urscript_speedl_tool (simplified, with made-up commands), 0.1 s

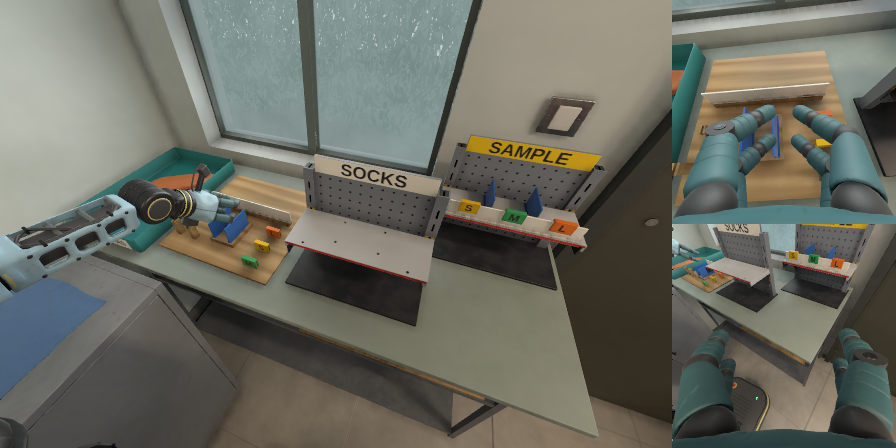R 419 345 -30, -24 48 85, 97 5 25, 112, tips 19 -66 131, 19 66 131, -19 66 131, -19 -66 131. L -280 462 544, 30 65 70, 90 6 -44, 17, tips 19 16 131, 19 -16 131, -19 -17 131, -19 16 131. Base. Head 11 44. Camera 613, 0 69 72, 100 0 0

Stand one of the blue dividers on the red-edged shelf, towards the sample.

right: speedl(in_tool([0.000, 0.000, 0.000, 0.00, 0.00, 0.00]), a=5)
right: rq_move(0)
right: set_thumb([0.000, 0.000, 0.000])
right: set_index([0.000, 0.000, 0.000])
right: set_middle([0.000, 0.000, 0.000])
right: set_ring([0.000, 0.000, 0.000])
left: speedl(in_tool([-0.056, -0.026, 0.068, -0.01, 0.05, -0.17]), a=5)
left: rq_move(216)
left: set_thumb([0.000, 0.000, 0.000])
left: set_index([0.000, 0.000, 0.000])
left: set_middle([0.000, 0.000, 0.000])
left: set_ring([0.000, 0.000, 0.000])
set_base([0.000, 0.000, 0.00])
set_head([0.00, 0.00])
